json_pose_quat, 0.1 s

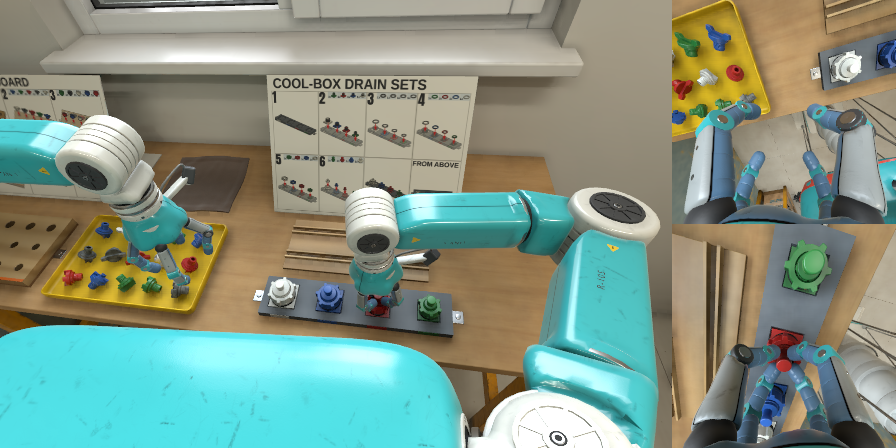R 327 -150 56, 2 -6 -100, -82 57 -5, 16, tips 0 -15 123, 14 0 122, 0 15 121, -13 0 121. L 323 168 172, 0 0 -100, 43 -90 0, 69, tips 0 41 123, 41 0 123, 0 -41 123, -41 0 123. Base. Camera 33 -142 630, 62 11 -78, 8 -99 -8
{"right": {"position": [0.327, -0.150, 0.056], "rotation": [0.007, 0.460, -0.887, 0.031], "gripper": 0.016, "thumb": [0.000, -0.015, 0.123], "index": [0.014, 0.000, 0.122], "middle": [0.000, 0.015, 0.121], "ring": [-0.013, 0.000, 0.121]}, "left": {"position": [0.323, 0.168, 0.172], "rotation": [0.002, 0.975, 0.222, -0.001], "gripper": 0.069, "thumb": [0.000, 0.041, 0.123], "index": [0.041, 0.000, 0.123], "middle": [0.000, -0.041, 0.123], "ring": [-0.041, 0.000, 0.123]}, "base": [0.000, 0.000, 0.000]}

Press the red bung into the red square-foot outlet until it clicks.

{"right": {"position": [0.328, -0.150, 0.070], "rotation": [0.008, 0.461, -0.887, 0.032], "gripper": 0.065, "thumb": [0.000, -0.039, 0.123], "index": [0.043, 0.000, 0.123], "middle": [0.000, 0.044, 0.122], "ring": [-0.044, 0.000, 0.122]}, "left": {"position": [0.323, 0.182, 0.166], "rotation": [0.000, 0.975, 0.222, -0.002], "gripper": 0.070, "index": [0.042, 0.000, 0.123], "middle": [0.000, -0.042, 0.123], "ring": [-0.042, 0.000, 0.123]}}
